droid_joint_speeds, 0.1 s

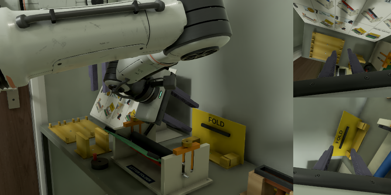R joints 100 29 -117 102 -148 68 5, 654 -152 867, 83 -12 -54, -55 -9 -83, 55. L joints 102 16 -100 51 103 -92 -134, 608 156 903, 0 0 -100, 21 -98 0, 35. Torso joints 263. Base. Camera -12 -613 1140, 71 65 -27, 68 -74 0

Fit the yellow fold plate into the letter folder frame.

[-0.22, -0.01, 0.09, -0.26, -0.26, 0.03, 0.45, 0.57, 0.00, 0.01, 0.00, 0.01, 0.00, 0.00, 0.00, 0.72, 0.000, 0.000, 0.000, 0.00]
